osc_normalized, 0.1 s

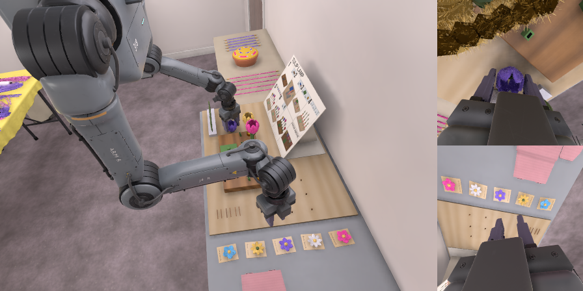R 360 -280 211, 0 -1 -100, -93 -37 0, 29. L 287 328 43, 0 0 -100, -87 -49 0, 57. Base. Camera 258 -642 928, -4 69 -72, 99 -8 -13

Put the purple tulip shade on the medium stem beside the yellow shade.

[0.000, 0.000, 0.000, 0.000, 0.000, 0.000, 0.37, 0.000, 0.000, 0.000, 0.000, 0.000, 0.000, 0.02, 0.000, 0.000, 0.000]
